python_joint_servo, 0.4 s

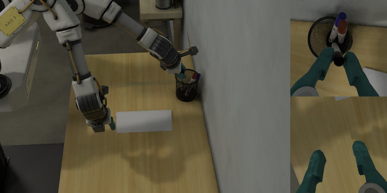R joints -18 44 -36 126 -100 -47 8, 389 -201 156, 13 36 -92, 99 -3 13, 40. L joints -19 76 0 47 -40 44 34, 669 54 157, 45 32 -84, -11 -91 -40, 13. Torso joints 577. Camera 501 -1191 1175, 2 74 -67, 100 -4 -2
right.servo_j([-0.309, 0.767, -0.621, 2.198, -1.741, -0.815, 0.142])
right.gripper.move(0.040)
left.servo_j([-0.340, 1.322, 0.004, 0.821, -0.705, 0.771, 0.597])
left.gripper.move(0.013)
torso.move(0.577)

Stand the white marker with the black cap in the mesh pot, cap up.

left.servo_j([-0.345, 1.364, -0.021, 0.808, -0.719, 0.740, 0.624])
left.gripper.move(0.000)
